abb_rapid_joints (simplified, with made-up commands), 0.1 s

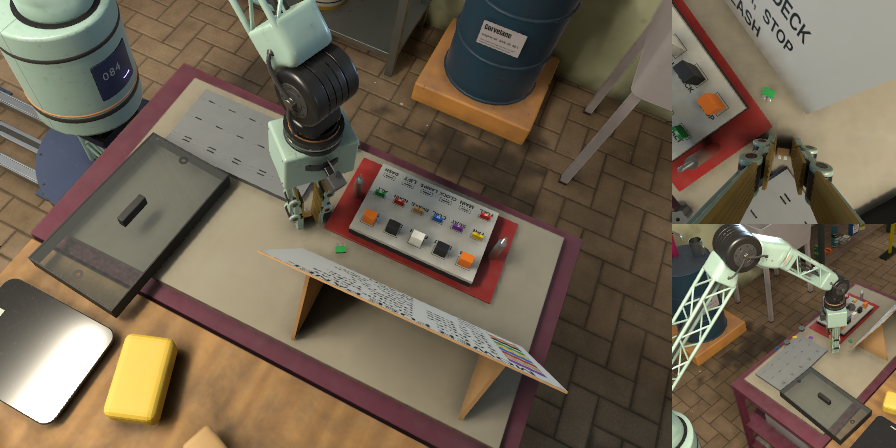R joints 17 39 96 0 45 -155, 803 -233 896, 0 0 -100, -67 -74 0, 25. Torso joints 26. Base. Camera 1022 -716 1800, -16 47 -87, 89 44 8
MoveAbsJ [16.7,38.7,96.1,-0.1,45.1,-154.6], v10, fine, tool0;
g_MoveTo 25.2;
Set_torso [26.3];
Set_base [0.0,0.0,0.0];

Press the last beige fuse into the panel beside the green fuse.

MoveAbsJ [16.8,38.8,95.9,-0.1,45.2,-154.7], v10, fine, tool0;
Set_base [0.1,0.0,0.0];
